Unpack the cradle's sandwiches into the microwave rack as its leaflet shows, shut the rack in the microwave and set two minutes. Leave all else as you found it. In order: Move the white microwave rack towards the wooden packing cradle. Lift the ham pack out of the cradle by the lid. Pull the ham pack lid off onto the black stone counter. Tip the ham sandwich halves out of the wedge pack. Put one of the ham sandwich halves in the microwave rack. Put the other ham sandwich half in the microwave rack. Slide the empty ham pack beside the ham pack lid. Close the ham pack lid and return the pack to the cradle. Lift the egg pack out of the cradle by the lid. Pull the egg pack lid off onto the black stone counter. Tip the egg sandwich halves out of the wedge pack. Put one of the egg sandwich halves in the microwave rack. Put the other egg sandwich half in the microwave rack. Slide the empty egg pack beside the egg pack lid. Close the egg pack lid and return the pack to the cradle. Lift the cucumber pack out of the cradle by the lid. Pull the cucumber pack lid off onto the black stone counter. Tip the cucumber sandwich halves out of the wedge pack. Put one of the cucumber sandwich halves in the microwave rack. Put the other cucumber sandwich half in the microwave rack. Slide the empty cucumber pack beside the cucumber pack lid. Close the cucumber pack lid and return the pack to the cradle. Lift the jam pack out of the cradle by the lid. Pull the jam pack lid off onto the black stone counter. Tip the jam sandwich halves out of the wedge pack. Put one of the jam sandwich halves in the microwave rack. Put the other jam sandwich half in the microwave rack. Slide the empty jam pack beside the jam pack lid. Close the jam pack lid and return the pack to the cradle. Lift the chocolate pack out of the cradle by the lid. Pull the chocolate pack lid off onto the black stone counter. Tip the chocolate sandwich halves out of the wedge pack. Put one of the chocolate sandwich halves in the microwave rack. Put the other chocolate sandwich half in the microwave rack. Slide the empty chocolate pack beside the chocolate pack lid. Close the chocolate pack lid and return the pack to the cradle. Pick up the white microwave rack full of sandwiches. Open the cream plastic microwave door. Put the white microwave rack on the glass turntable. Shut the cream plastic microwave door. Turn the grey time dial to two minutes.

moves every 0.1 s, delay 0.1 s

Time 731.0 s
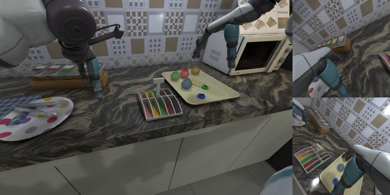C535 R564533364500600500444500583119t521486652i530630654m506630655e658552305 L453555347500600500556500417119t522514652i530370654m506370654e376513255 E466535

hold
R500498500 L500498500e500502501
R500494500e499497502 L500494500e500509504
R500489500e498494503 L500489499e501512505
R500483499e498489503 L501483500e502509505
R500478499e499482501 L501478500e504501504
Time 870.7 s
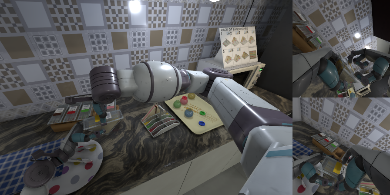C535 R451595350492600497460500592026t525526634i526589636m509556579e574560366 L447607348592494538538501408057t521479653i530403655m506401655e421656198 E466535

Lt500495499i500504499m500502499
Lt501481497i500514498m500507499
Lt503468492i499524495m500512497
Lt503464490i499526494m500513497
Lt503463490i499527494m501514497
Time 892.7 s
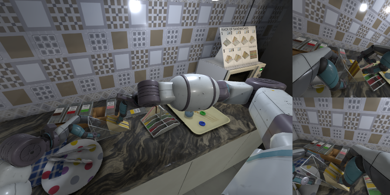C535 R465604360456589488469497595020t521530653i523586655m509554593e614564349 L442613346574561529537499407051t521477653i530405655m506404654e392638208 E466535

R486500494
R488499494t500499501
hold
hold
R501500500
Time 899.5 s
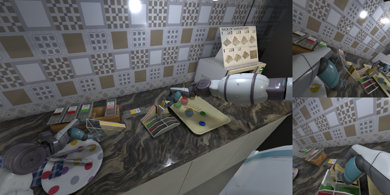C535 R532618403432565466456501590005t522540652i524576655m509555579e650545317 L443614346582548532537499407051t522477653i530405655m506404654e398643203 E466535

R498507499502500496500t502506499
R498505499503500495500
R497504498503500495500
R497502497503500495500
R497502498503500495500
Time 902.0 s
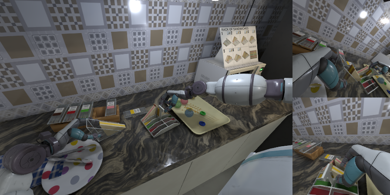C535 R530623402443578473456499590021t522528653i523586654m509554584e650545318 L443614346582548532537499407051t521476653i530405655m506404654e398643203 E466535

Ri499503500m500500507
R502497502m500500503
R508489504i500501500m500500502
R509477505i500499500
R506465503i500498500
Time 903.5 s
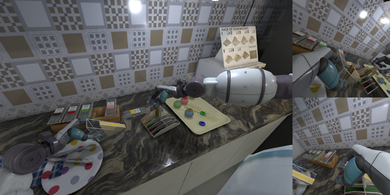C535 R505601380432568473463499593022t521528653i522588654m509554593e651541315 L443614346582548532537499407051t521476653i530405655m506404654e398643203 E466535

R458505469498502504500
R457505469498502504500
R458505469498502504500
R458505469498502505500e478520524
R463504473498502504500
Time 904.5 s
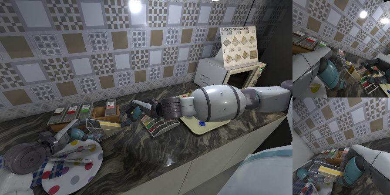C535 R472605356423559474468500595022t521528653i522588654m509554593e636557333 L443614346582548532537499407051t521476653i530405655m506404654e398643203 E466535

hold
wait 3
R497505498500501499500
R493511497501501498500
R490514496
R491513497
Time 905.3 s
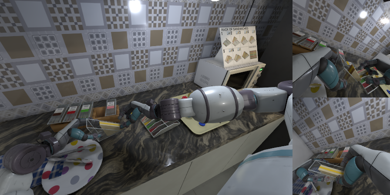C535 R471607355424559475468500595022t521528653i522588654m509554593e634559335 L443614347582548532537499407051t521476653i530405655m506404654e398643203 E466535

R493511497500500499500
R495510497
R497507498
hold
hold
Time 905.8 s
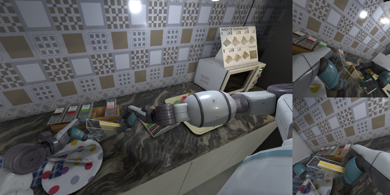C535 R468613354425561475468500595022t521528653i522588654m509554593e631564337 L443614346582548532537499407051t521476653i530405655m506404654e398643203 E466535

hold
Rt500503500i500498500
Rt500505500i500497500
hold
Rt500504500i500497500
Rt500504500i500497500
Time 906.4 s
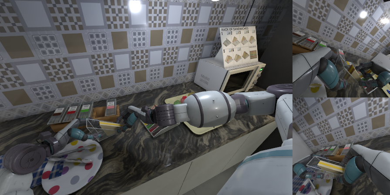C535 R468613354425561475468500595017t521533653i522586654m509554593e631564337 L443614346582548532537499407051t521476653i530405655m506404654e398643203 E466535

Ri500497500
Rt500504500i500497500
Rt500504500i501497500
Rt500504500i501497500
Rt500504500i501497500
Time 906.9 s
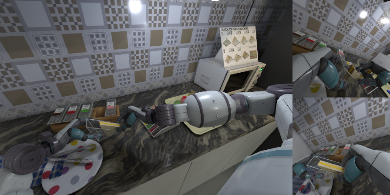C535 R468613354425561475468500595009t522538653i523582654m509554593e630564337 L443614346582548532537499407051t521476653i530405655m506404654e398643203 E466535

Rt500500499i499500500
Rt500503499i500497499m500500498
Rt500506498i500494498m500499496
hold
Rm500500496
Rm500500496
Rm500500496
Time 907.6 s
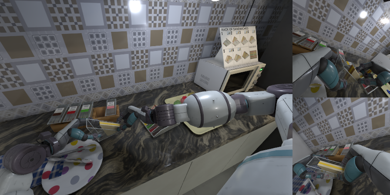C535 R468613354425561475468500595006t522540653i523579654m509554588e631564337 L443614346582548532537499407051t521476653i530405655m506404654e398643203 E466535

Rm500500496 Lt504462489i500526494m500512497
Rm500500496
hold
R501497500m500500496
R502493501m500501497
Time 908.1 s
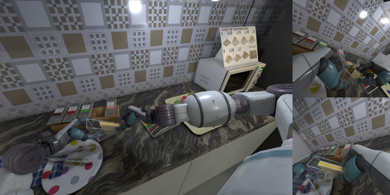C535 R468613354425561475468500595005t522541652i523579654m509554582e631564337 L443614346582548532537499407051t521477653i530405655m506404654e398643203 E466535

R505484502
R509474503m500502499
R513467505501500499500
R515464508502500497500t501504499m500501499
R514469510503499493500 L494499499
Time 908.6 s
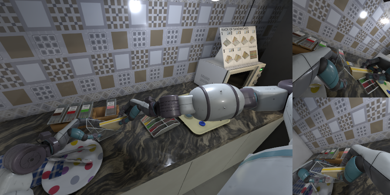C535 R472601355425562476469499595006t521541652i523579654m509556579e634558334 L443614346582548532537499407051t521477653i530405655m506404654e398643203 E466535

R512480511506499488500 L483498499
R510490512508499484500 L468498499500500499500
R509494512509498482500e491493509 L455497499500500498500
R509495512508498482500 L446496498500500497500
R509494512509499482500 L444495497500500497500
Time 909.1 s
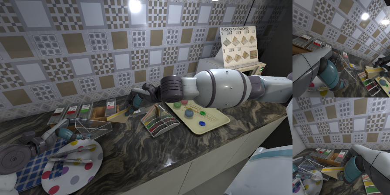C535 R479594361443580483466496594006t521541652i523579654m509556579e635552334 L429613346583546532537499407051t521477653i530405655m506404654e393640201 E466535

R509495511509499483500 L452495497
R510495511509499483500 L465496498500500499500
R510496512508499482500 L478498499
R510497512508499482500 L488499500
R510499512509499482500 L493499500
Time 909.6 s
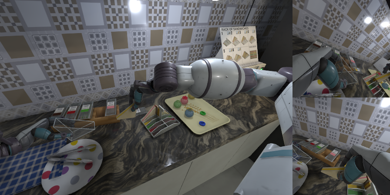C535 R485592368470595495463493593006t522541652i523579654m509556579e629551340 L410611345584544532536498407051t521477653i530405655m506404654e386634199 E466535

R510501512509498482500
R510502512509499482500
R511504512509499482500 L501500500
R511507512509499482500
R511508513509499482500e482499512
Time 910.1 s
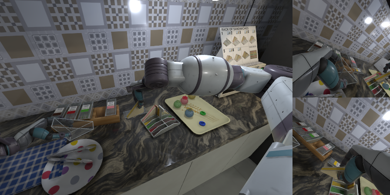C535 R492593374500600509458492590006t522541652i523579654m509556579e620551347 L409611345584544532537498407051t521477653i530405655m506404654e385634199 E466535

R511509513509499483500
R511510512509499483500
R512511512509499482500
R512511512509499482500
R511512512509498482500
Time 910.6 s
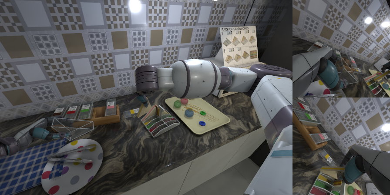C535 R500597381529593524454492588006t522541652i523579654m509556579e613552351 L409611345584544532537498407051t521477653i530405655m506404654e385634199 E466535

R512512512509498482500
R511511511508499485500
R508508508507500489500
R505505505505500492500e493498504
R502503503e496498502
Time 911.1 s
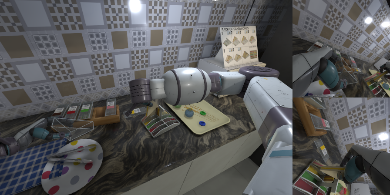C535 R506602387551578536450492586006t522541652i523579654m509556579e607554354 L409611345584544532537498407051t521477653i530405655m506404654e385634199 E466535

R501501501501499498500 Lt505462489
hold
hold
hold
hold
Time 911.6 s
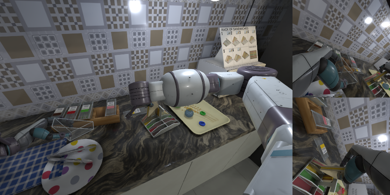C535 R507603388553576537449493586006t522541652i523579654m509556579e606554355 L409611345584544532537498407051t522477653i530405655m506404654e385634199 E466535

hold
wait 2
R501496501498500503500
R501491501496500507500
R503485502494501512500
R504486502492501515500
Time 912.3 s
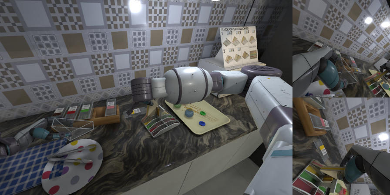C535 R507601388548581535450493586006t522541652i523579654m509556579e608553354 L409611345584544532537498407051t522477653i530405655m506404654e385634199 E466535

R504495502491500517500
R504507502491500516500
R504512502493500513500
R503510502495500510500
R501506501497500506500
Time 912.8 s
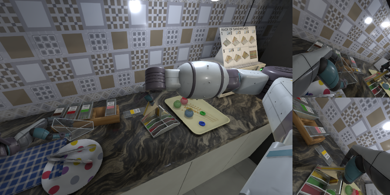C535 R507602388526594522452492588006t522541652i523579654m509556579e621552346 L409611345584544532537498407051t522477653i530405655m506404654e385634199 E466535

R500503500499500503500
R500502500500500502500
hold
hold
hold
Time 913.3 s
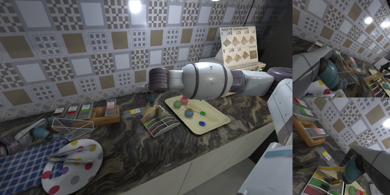C535 R507603388521595521453491588006t522541652i523579654m509556579e624552344 L409611345584544532537498407051t522477653i530405655m506404654e385634199 E466535

hold
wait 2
R504508502500499500500
R508518504
R508529505501499498500
R505533503502499496500e498506501
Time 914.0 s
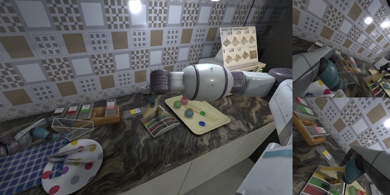C535 R509607389521595521452492587006t522541652i523579654m509556579e626552343 L409611345584544532537498407051t522477653i530405655m506404654e385634199 E466535

R502531501502499496500e495506503
R499523500502499497500e496506503
R499517499501500499500e497505502
R501512499500500501500
R503508501498500503500
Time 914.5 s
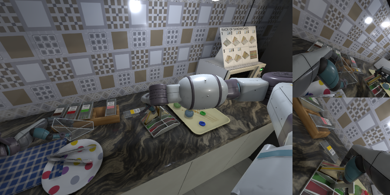C535 R510620390526594524451492587006t522541652i523579654m509556579e624556343 L409611345584544532537498407051t522477653i530405655m506404654e385634199 E466535

R503506502497500505500
R503503502497500506500
R503503502497500506500
R504503502497500505500
R504503501497500505500
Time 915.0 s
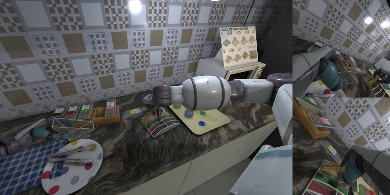C535 R511623391518596520451492587006t522541652i523579654m509556579e628555341 L409611345584544532537498407051t522477653i530405655m506404654e385634199 E466535

R503502501497500505500
R502502501498500504500
R501501501498500503500
R501501501 Lt503462489m500513496
hold
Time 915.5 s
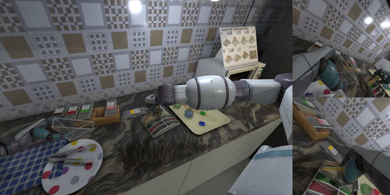C535 R512625391512598515452492587006t522541652i523579654m509556579e631554338 L409611345584544532537498407051t522477653i530405655m506404654e385634199 E466535

hold
hold
Rt500502500i500498500
Rt499500500i500499500
Rt500499500i500501500
hold
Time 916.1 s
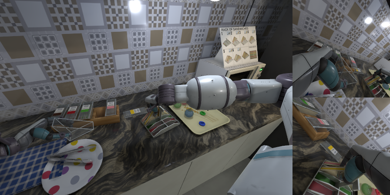C535 R512625391511598515452492587007t522541653i523579654m509556578e632554337 L409611345584544532537498407051t522477653i530405655m506404654e385634199 E466535

Rt501499500i500502500
hold
Rt500497500i499504500
hold
Ri499504500
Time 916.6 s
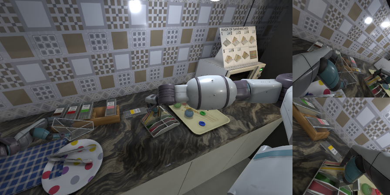C535 R512625391511598515452492587010t522539653i523582654m509556579e632554337 L409611345584544532537498407051t522477653i530405655m506404654e385634199 E466535

hold
R499496499
R498488498
R497477497499501501500t500498500m500499503
R494466496498501502500t500496500m500499507
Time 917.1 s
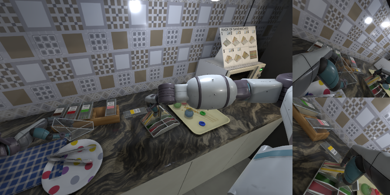C535 R512623391511598515452492587014t522537653i523585654m509556579e632554337 L409611345584544532537498407051t522477653i530405655m506404654e385634199 E466535

R493466495497502502500t500495500m500498509
R494473496497502501500i500499501m500499509
R496483498498501501500m499500507
R497490500499501501500i500499501m500500503
R499495500m500501503
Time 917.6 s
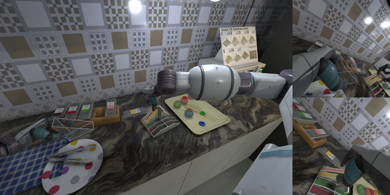C535 R509609389508599511454494589018t521532653i522585655m509554590e631551338 L409611345584544532537498407051t522477653i530405655m506404654e385634199 E466535

Rt500499501
hold
hold
hold
Rt500499500i500503500
Rt500490502i499513502
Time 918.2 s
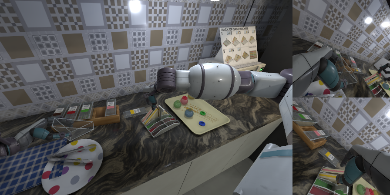C535 R509607389508599511455494589019t521531654i523585655m509555593e631551338 L409611345584544532537498407051t522477653i530405655m506404654e385634199 E466535

Rt500474502i499529501
Rt500465500i499534499
Rt500466496i500531495
hold
Ri500507498
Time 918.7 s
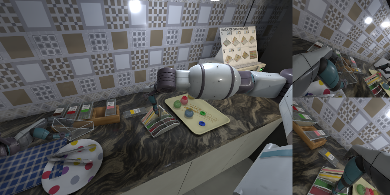C535 R509607389508599511455494589076t521493654i521624654m509555593e631551338 L409611345584544532537498407051t522477653i530405655m506404654e385634199 E466535

Lt502462489m500512497
hold
hold
hold
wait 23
R494501510499501501500t500508502i500498501
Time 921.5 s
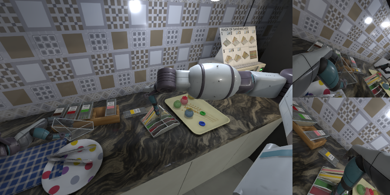C535 R509607389508599511455494589085t521487652i521629653m509555593e631551338 L409611345584544532537498407051t521477653i530405655m505404654e385634199 E466535

R487502521498502501500t500512502i500495502
R480503534497503502500t500514501i500491501e475504519
R475504543497504503500t500513500i500490501e470503522
R473507547497505503500t500510500i500489500
R472513545497505503500t500510500i500490500
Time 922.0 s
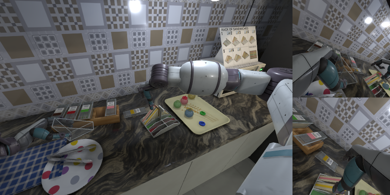C535 R502608401506600506459497591065t521501653i522619655m509555593e622552345 L409611345584544532537498407051t521477653i530405655m505404654e385634199 E466535

R474524537497505503500t501509497i500490500
R476535528498504503500t501510490i500490496
R480545515499503503500t502511484i500489491e477516510
R484549505500503502500t502509484i502490486e483516506
R490541499500502501500i502494489
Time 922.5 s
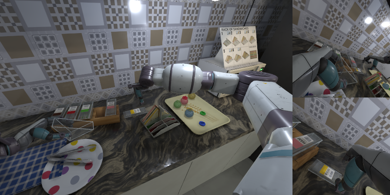C535 R489622417501600500466501594039t523518644i522601651m509555593e607559354 L409611345584544532537498407051t521477653i530405655m505404654e385634199 E466535

R494530497500501501500t501502495i502497492
R497517498t500501498i500501501
R498509498t500503499i500498502m500500498
Rt499500501i500499498m499500500
Rt500501502i501497497m500500499
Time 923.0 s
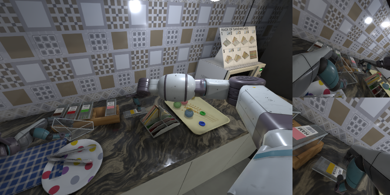C535 R485635417500600499468501595030t524524634i523595642m509555592e603565355 L409611345584544532537498407051t521477653i530405655m505404654e385634199 E466535

R501501500t500502501i500496497m500500497 Lt504462489m501513497
Rt500503500i500496499m500500496
Rt500503499m500500496
Rm500500496
Rm500500496
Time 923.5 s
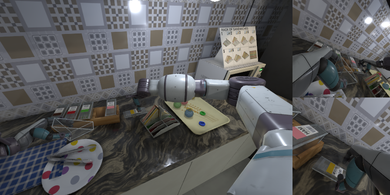C535 R485636417500600500468500595025t524527635i524590638m508555588e603565355 L409611345584544532537498407051t521477653i530405655m506404654e385634199 E466535

Rt501501498i501498496m500500496
Rt500495500i500503498m500500507
Rt500495500m500500507
Rm500500507
R499501500m500500503
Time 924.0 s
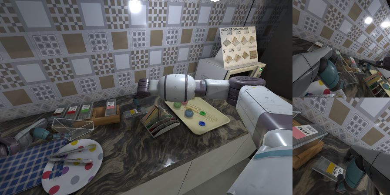C535 R485636417500600500468500595027t524525634i525591635m509554590e603565355 L409611345584544532537498407051t521477653i530405655m506404654e385634199 E466535

R494507499
R489513497
R487518497
R489518498501500500500
R494515499
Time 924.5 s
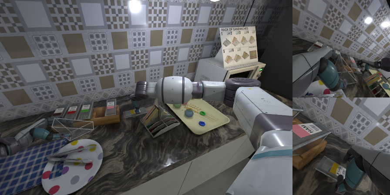C535 R482640416500600499468501595029t524524634i524592636m509554593e600567356 L409611345584544532537498407051t521477653i530405655m506404654e385634199 E466535

R498513499
R500510500e498501501
R500509499
R500505500
Ri500501500 Lt505462489m500513497
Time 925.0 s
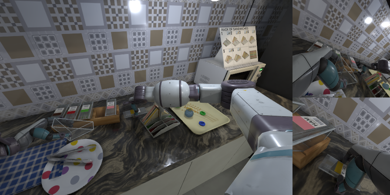C535 R480646416500600501468499595029t524523634i525592635m509554593e597569356 L409611345584544532537498407051t521477653i530405655m506404654e385634199 E466535

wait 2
Ri500497501
Ri500496501
hold
Ri500495500
Rt500504500i500497500
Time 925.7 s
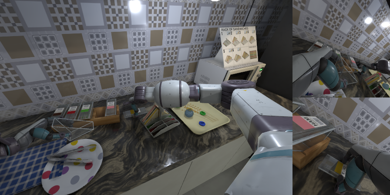C535 R480646417500600501468499595028t524523634i525590635m509554593e598569356 L409611345584544532537498407051t522477653i530405655m506404654e385634199 E466535

R500504499t501512497i502490497m500500497
Rt502519495i503484494m500499496
Rt502521494i503481493
Rt502522494i503480493m500500496
Rm500500496
Rm500500496
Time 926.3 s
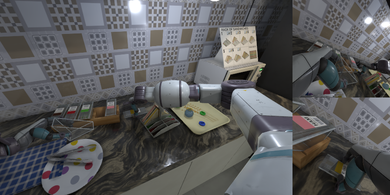C535 R480646416500600501468499595026t524525634i525589634m509554588e598569357 L409611345584544532537498407051t522477653i530405655m506404654e385634199 E466535

Rt502522493m500500496
hold
Rm500500496
hold
R500500500499500501500m500501497
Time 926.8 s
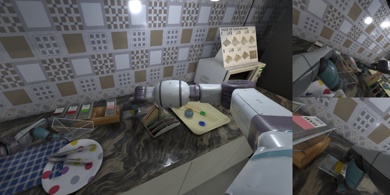C535 R480646416500600500468499595026t524525634i525589635m509554582e598569357 L409611345584544532537498407051t522477653i530405655m506404654e385634199 E466535

R500493500499499502500
R502481499498499504500 L506502501
R504467498498499506500m500501498 L517505502500500499500
R507460494497499508500 L529509503
R507457489497499510500e525482491 L539513505
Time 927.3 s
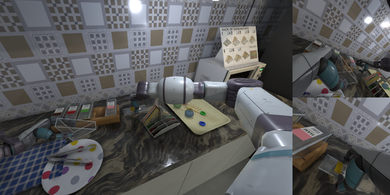C535 R481637415493600498467500594026t524525634i525589635m509555579e602567355 L413612345584543532537498407051t522477653i530405655m506404654e386635199 E466535

R504463480496499511500 L544515506
R498475467495499512500 L545515506501500500500
R493489455494498511500 L544516506501500499500
R490497449495498511500 L544516505
R489500448495498511500 L545515506
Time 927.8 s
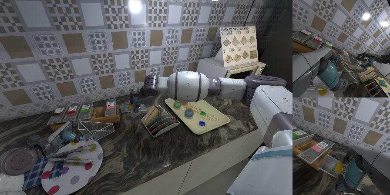C535 R480623400475596491464500593027t524525634i525589635m509556578e614561350 L435620348585542532537498407051t522477653i530405655m506404654e396642200 E466535

R489502447495498511500 L545515506
R489501448495498511500e513501491 L540517506
R489502448495498511500e511502492 L532521505500500499500
R490501454495499510500e509503493 L521523503
R492502465496499508500 L511522502
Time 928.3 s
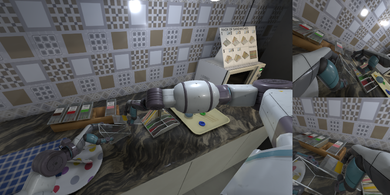C535 R473624373457589483462499592027t524525634i525589635m509556578e621563345 L455629351585542532536498407051t522477653i530405655m506404654e408649203 E466535

R495500479497499505500 L504516502
R498502488 L502511501
R499501495499500501500 L501506501
hold
hold
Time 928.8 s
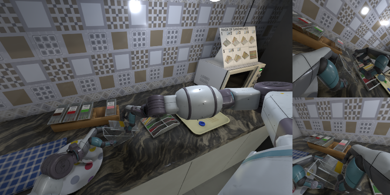C535 R471624364452585480462500592027t524525634i525589635m509556578e622565343 L457635352585542532537498407051t522477653i530405655m506404654e411651202 E466535

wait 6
L500502500
R499500501
hold
hold
hold
L500500500
L500498500
L500497500
hold
